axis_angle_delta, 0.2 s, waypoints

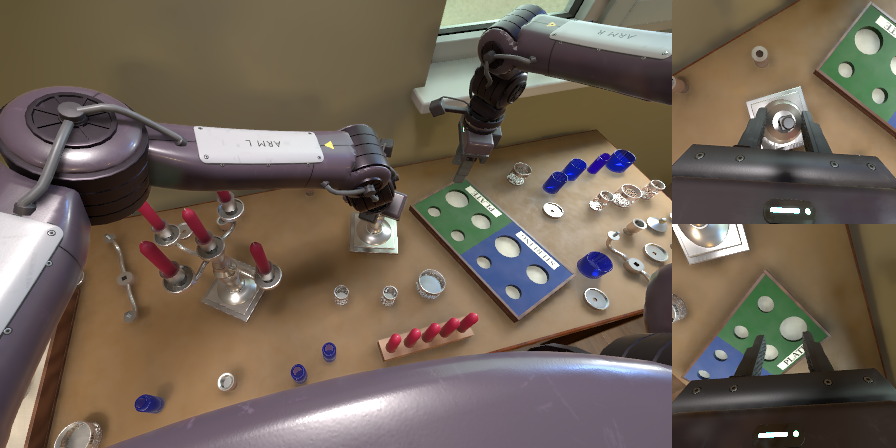R 541 -404 921, 0 0 -100, 92 -39 0, 46. L 504 -207 890, 40 -31 -86, -61 -79 0, 42. Base. Camera 125 -20 1440, 54 -13 -83, -24 -97 0

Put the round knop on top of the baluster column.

right position: 0.0 0.0 0.0; rotation: -0.86 0.50 0.10 0.1
left position: 0.0 0.0 -0.3; rotation: 0.56 0.83 -0.04 0.1; gripper: 5.5
base: 0.0 0.0 0.0
